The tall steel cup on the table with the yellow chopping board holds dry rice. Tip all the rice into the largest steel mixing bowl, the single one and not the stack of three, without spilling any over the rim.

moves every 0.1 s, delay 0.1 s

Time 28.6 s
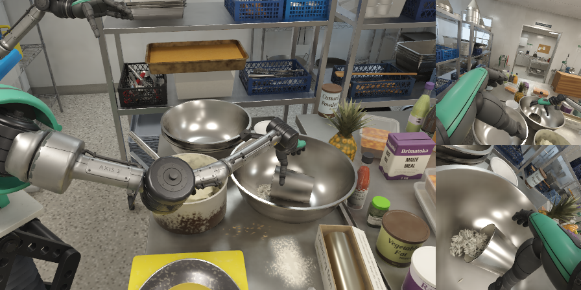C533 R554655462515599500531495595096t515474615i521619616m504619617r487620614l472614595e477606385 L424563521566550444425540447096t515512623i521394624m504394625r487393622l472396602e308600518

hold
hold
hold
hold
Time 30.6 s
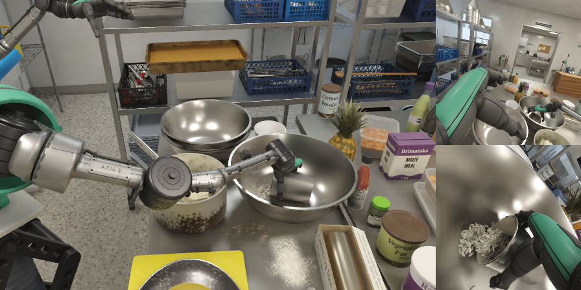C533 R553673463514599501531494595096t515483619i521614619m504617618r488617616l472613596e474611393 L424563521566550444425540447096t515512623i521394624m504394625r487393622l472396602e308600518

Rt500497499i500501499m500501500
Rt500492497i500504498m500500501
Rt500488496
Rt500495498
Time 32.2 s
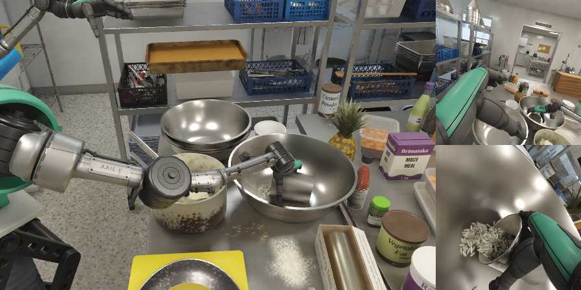C533 R553674463515599501531494595096t515478618i521615618m504616619r488617616l472613596e474611393 L424563521566550444425540447096t515512623i521394624m504394625r487393622l472396602e308601518

hold
hold
hold
hold
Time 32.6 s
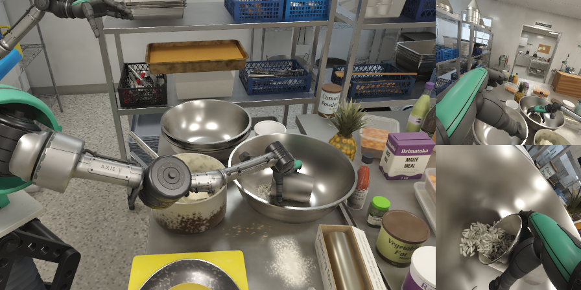C533 R553674463515599501531494595096t515478618i521615618m504616619r488617616l472613596e474611393 L424563521566550444425540447096t515512623i521394624m504394625r487393622l472396602e308601518

hold
hold
hold
Rt500505503i500497503m500496503r500495503l500495504
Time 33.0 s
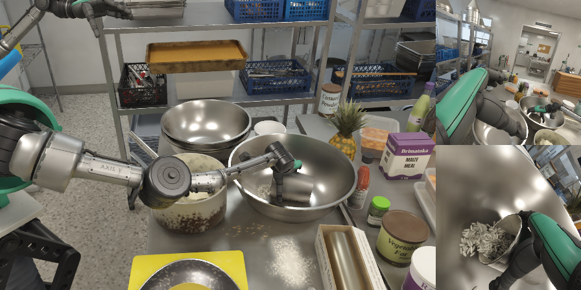C533 R553674463515599501531494595096t515478618i521615618m504616619r488617616l472613596e474611393 L424563521566550444425540447096t515512623i521394624m504394625r487393622l472396602e308600518

Rt500510506i500491506m500490506r500489506l500490507
Rt500511505i500488506m500488505r500488505l500490507
Rt500505502i500496501m500488503r500488503l500490506
Rt501499499m500489501r500489501l500492504
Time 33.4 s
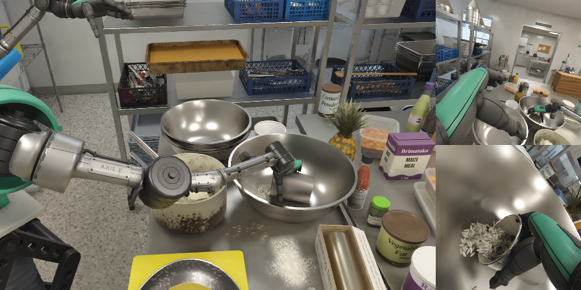C533 R554673464515599501531494595096t514483621i521610622m504605625r488605621l472603603e474610393 L424563521566550444425540447096t515512623i521394624m504394625r487393622l472396602e308600518

Rm500488500r500488500l500492504
Rm500488500r500489500l500492503
Rt501502501i500500499m500493500r500495500l500498501
Rt500513504i500493502m500501500r500504500l500503499
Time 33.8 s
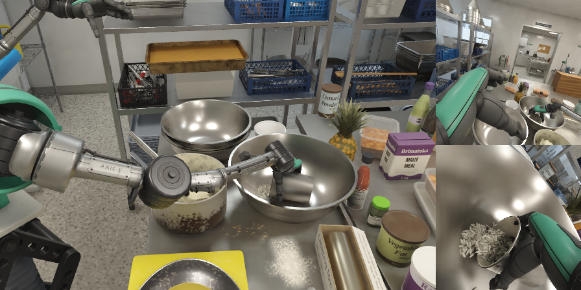C533 R553673464515599501531494595096t515481620i521607624m504591625r488591622l472593608e474610393 L424563521566550444425540447096t515512623i521394624m504394625r487393622l472396602e308601518

Rt500526506i500487504m500499500
Rt500534504i500482504m500494499
R500502499t500529503i500482504m500492500r500496500
R500500499m500491500r500496500
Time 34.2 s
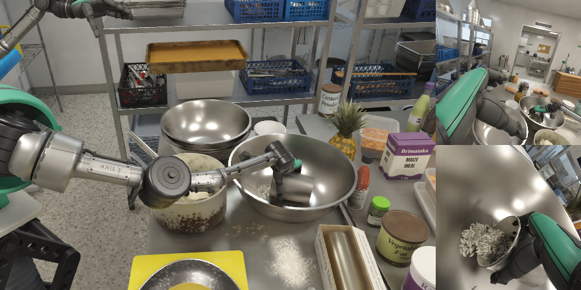C533 R553673463515599501531494595091t515491623i521602625m504592625r488596622l472597606e474610393 L424563521566550444425540447096t515512623i521394624m504394625r487393622l472396602e308601518

R500497500
R500490500m500490499r500501500
R500478500
R500473499
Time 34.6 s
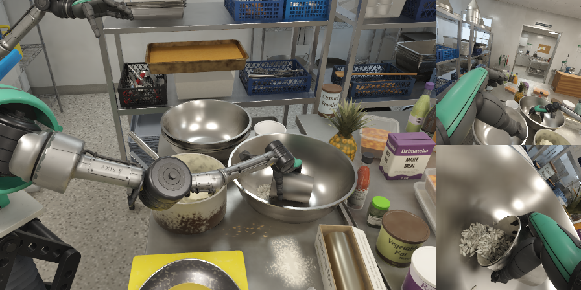C533 R553671463514599501531495595090t515491623i521601625m504592626r488594622l472597606e475610390 L424563521566550444425540447096t515512623i521394624m504394625r487393622l472396602e308601518

R499476500t499525502r500498500
R499484500
hold
Rr500499500
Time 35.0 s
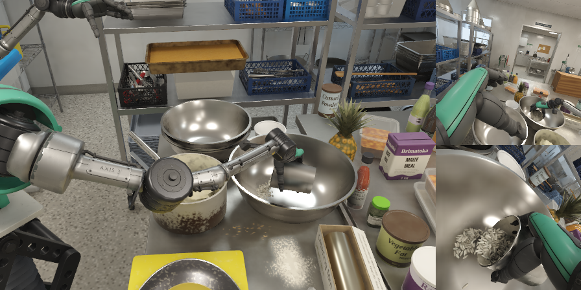C533 R553662463515599501531494595090t515492623i521601625m504592625r488594622l472597606e476608388 L424563521566550444425540447096t515512623i521394624m504394625r487393622l472396602e308600518

hold
hold
hold
hold
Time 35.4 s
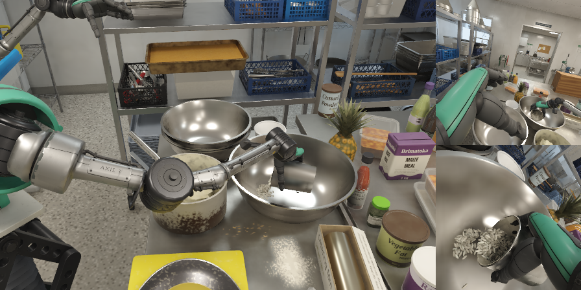C533 R553663463514599501531494595090t515492623i521601625m504592625r488594622l472597606e476608388 L424563521566550444425540447096t515512623i521394624m504394625r487393622l472396602e308601518

R500498499
hold
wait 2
R500497500499500498500
R500495499499501496500
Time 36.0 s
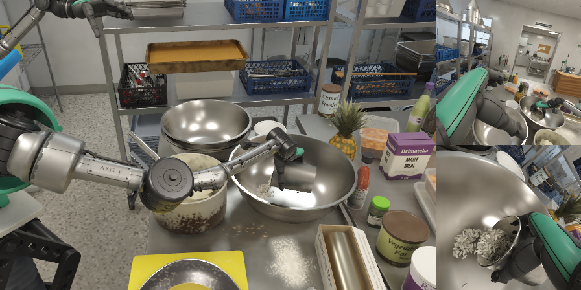C533 R554662463515599501531495595090t515492623i521601625m504592625r488594622l472597606e476608388 L424563521566550444425540447096t515512623i521394624m504394625r487393622l472396602e308600518

R501492497500502494500e502498485
R502489496500502492500t499524502i499486503m500490500
R502486496499502490500
R502485496499503488500
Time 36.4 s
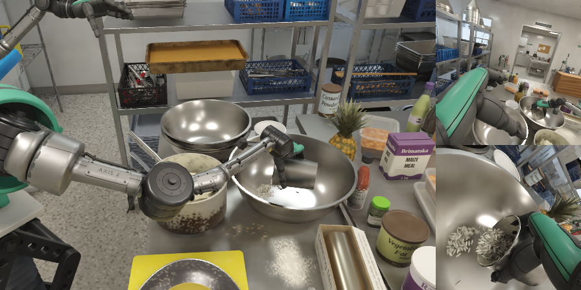C533 R555658462527596499533492594090t515492623i521602625m504592626r488594622l472597606e476608381 L424563521566550444425540447096t515512623i521394624m504394625r487393622l472396602e308600518

R503485496499503488500
R503485496499503488500
R503485496499503488500
R503484495499503487500t498523502i500486503
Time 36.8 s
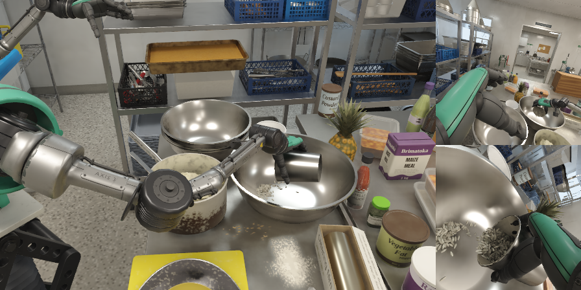C533 R557652460543590496535487593090t515492623i521602625m504592626r488594622l472597606e476606374 L424563521566550444425540447096t515512623i521394624m504394625r487393622l472396602e308600518

R503485495500503487500
R503485495500503488500
R503485496499503488500
R503485496499503488500
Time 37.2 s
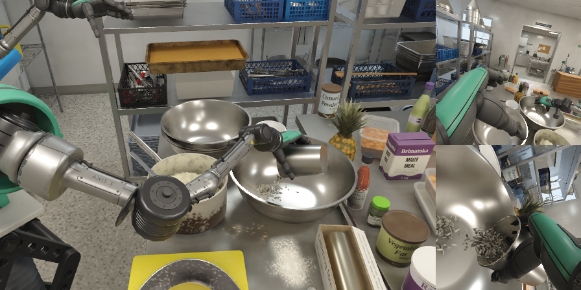C533 R559645458559580494536481591090t514492623i521601625m504592626r488594622l472597606e476606369 L424563521566550444425540447096t515512623i521394624m504394625r487393622l472396602e308600518

R503486496499503488500
R503485495499503487500
R503485495499503487500
R504486496499503488500
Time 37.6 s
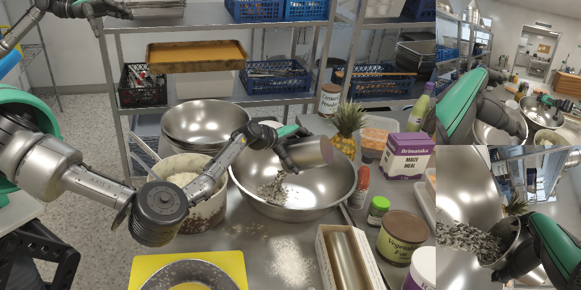C533 R561638456573568490536475590090t514492623i521601625m504592626r488594622l472597606e475607366 L424563521566550444425540447096t515512623i521394624m504394625r487393622l472396602e308600518

R504488497499503489500
R503491497499502491500
R502492497499502494500
R501495498499501496500t499522502r500498501
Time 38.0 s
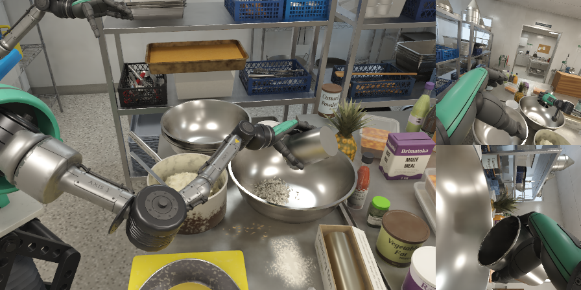C533 R563634454580558487535471589090t514492623i521601625m504592626r488594622l472597606e474609366 L424563521566550444425540447096t515512623i521394624m504394625r487393622l472396602e308600518

hold
R500499500500500499500
Rt499521502i499487503r500496500
hold
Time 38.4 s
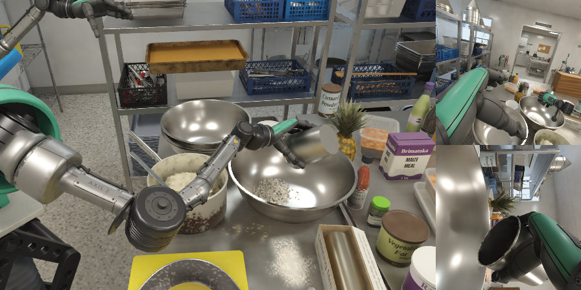C533 R563633454582556486535471589090t514492623i521602625m504592626r487594622l472597606e474609366 L424563521566550444425540447096t515512623i521394624m504394625r487393622l472396602e308600518

hold
Rr500499500
R500499499501500500500
R501499498503501501500
R502499497506502503500
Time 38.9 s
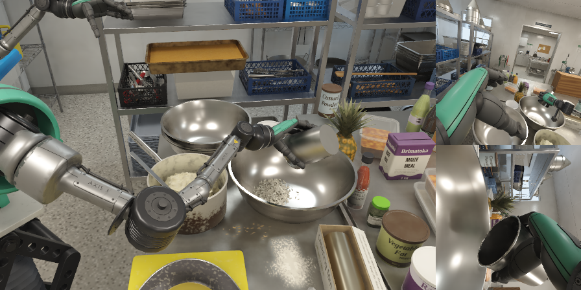C533 R563633454581557487536469588091t514491623i521603625m504592626r487594622l472597606e474609365 L424563521566550444425540447096t515512623i521394624m504394625r487393622l472396602e308600518

R504498497509503504500
R506498496513504505500
R506498494516504506500
R506498493517504506500
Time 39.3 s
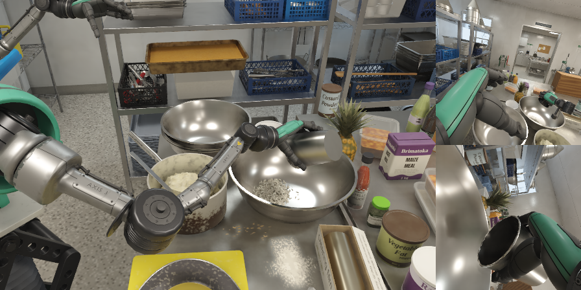C533 R566633452576565494543457579091t514491623i521603625m504592626r487594622l472597606e473610364 L424563521566550444425540447096t515512623i521394624m504394625r487393622l472396602e308600518

R506497493517504506500e498502495
R506497492517505507500
R505496492517505507500
R504497492517504506500
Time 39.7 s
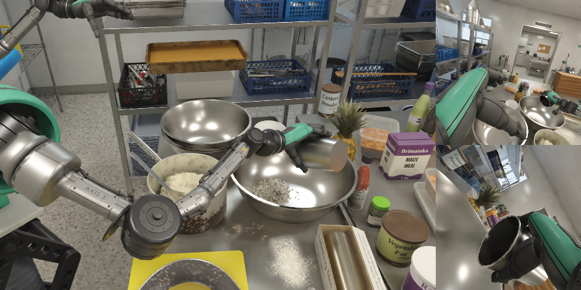C533 R568632450569572507553443563091t514491623i521603625m504592626r487594622l472597606e471612362 L424563521566550444425540447096t515512623i521394624m504394625r487393622l472396602e308601518

R504497492517504506500t500521502r500497501
R505496492517504506500
R505495492517504506500
R504495492517504507500
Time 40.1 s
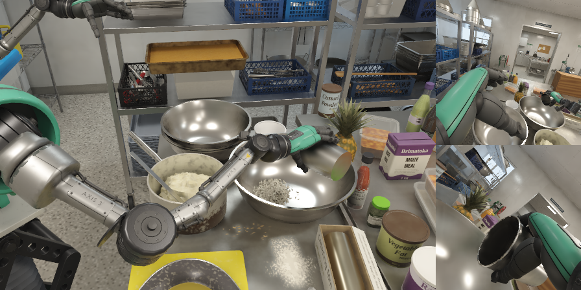C533 R570631447563575522562435543091t515491623i521603625m504592626r487593623l472597606e469615361 L424563521566550444425540447096t515512623i521394624m504394625r487393622l472396602e308600518

R503494493517504507500
R503492493516504507500
R503492493516504507500
R502491493517504507500
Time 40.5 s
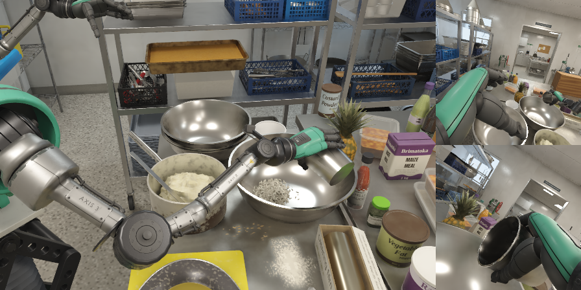C533 R571628444556573538572434522091t515491623i521603625m504592626r487593623l472597606e467618360 L424563521566550444425540447096t515512623i521394624m504394625r487393622l472396602e308601518

R501490494517503507500
R501490495517503508500
R501489496516503508500
R501490496516503508500e497504501
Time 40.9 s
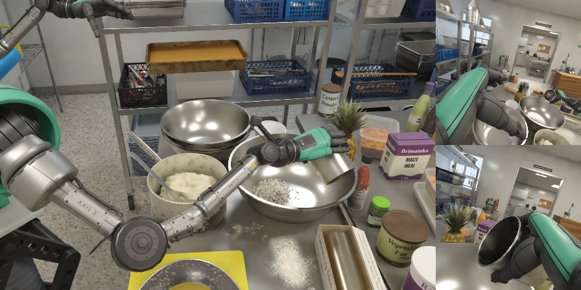C533 R571624443550568554580440502091t515491623i521603625m504592626r487593623l472597606e465621361 L424563521566550444425540447096t515512623i521394624m504394625r487393622l472396602e308601518

R501489496517504507500e497505502
R500490494517504507500e495508502
R497492491516504507500
R492494484516505507500
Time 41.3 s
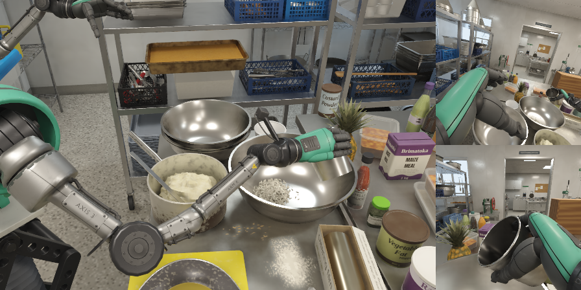C533 R571619441547558567586451483091t515491623i521603625m504592626r487593623l472597606e463624361 L424563521566550444425540447096t515512623i521394624m504394625r487393622l472396602e308601518

R486496477516507506500
R481499469516508505500t498521502i500486503r501497500
R477502462516509504500
R474503458515510504500
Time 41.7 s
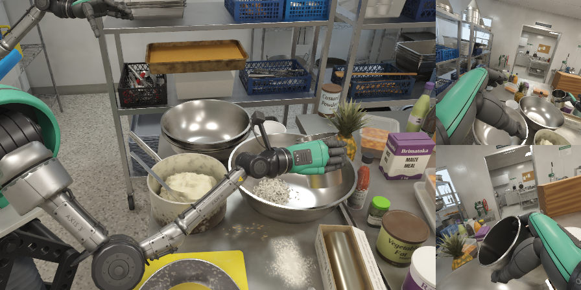C533 R563618428551544574586465462090t514491623i521601625m504592626r488593623l472597606e450635359 L424563521566550444425540447096t515512623i521394624m504394625r487393622l472396602e308601518

R474503457515511504500
R474503458515511504500e459520498
R473503458515510504500e459516499
R473504459515510504500e460514502
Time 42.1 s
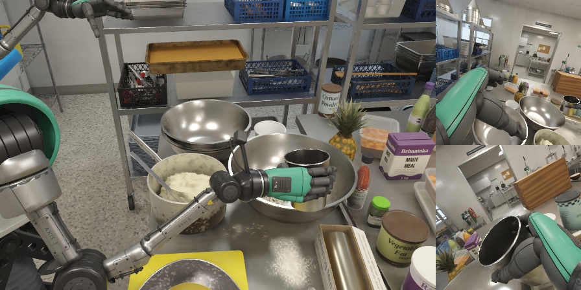C533 R552619409560531574580481443090t514491623i521601626m504592626r488593623l472597606e432644358 L424563521566550444425540447096t515512623i521394624m504394625r487393622l472396602e308600518

R474506460515510504500e461512505
R478511466513508504500e464510506
R483520473510506503500e468507507
R489531482507504502500e472505507
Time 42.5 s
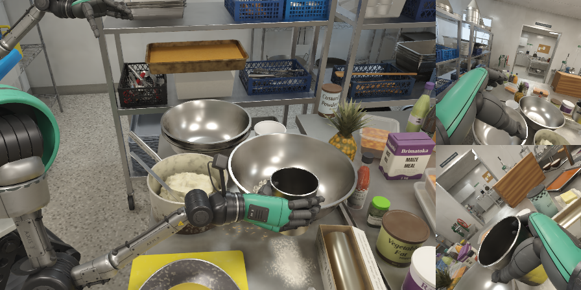C533 R543624394568520570572498431090t514491623i521601626m504592626r488593623l472597606e416649361 L424563521566550444425540447096t515512623i521394624m504394625r487393622l472396602e308601518

R494542491504503501500e477504506
R498549497e482503506
R499553499e487502507
R500550500
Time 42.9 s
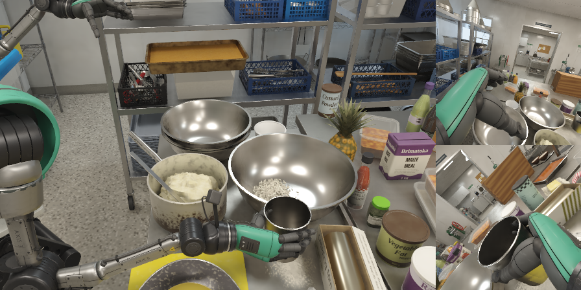C533 R541644391570518569570501429090t514491623i521601626m504592626r488593623l472597606e408650363 L424563521566550444425540447096t515512623i521394624m504394625r487393622l472396602e308601518

R500544500t500521502i500489503m500490500r500496501
R500535500
R500525500r500497500
R500515500m500491500r500499500
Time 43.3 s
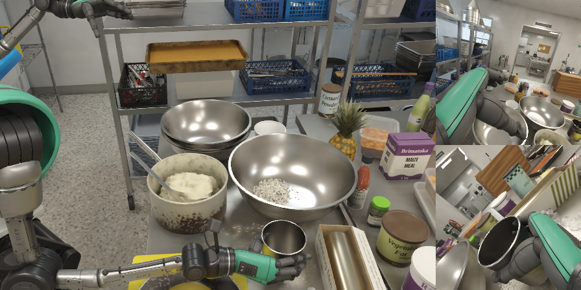C533 R541660391570518569571501429092t514491623i521605625m504592626r488593623l472597606e407650365 L424563521566550444425540447096t515512623i521394624m504394625r487393622l472396602e308601518

R500508500
R500503500
hold
hold
R500501500
